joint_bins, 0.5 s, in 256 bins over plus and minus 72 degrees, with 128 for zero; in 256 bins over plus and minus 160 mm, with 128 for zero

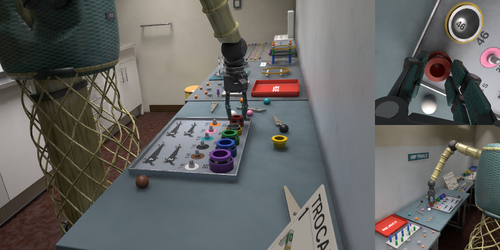R joints 110 10 27 100 -68 -31 140, 706 -75 59, 0 0 -100, -97 -26 0, 38. Torso joints 820. Base. Camera 919 -1125 431, -34 87 -35, 94 33 -9

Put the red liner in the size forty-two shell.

128 128 128 128 128 128 128 149 128 128 128 128
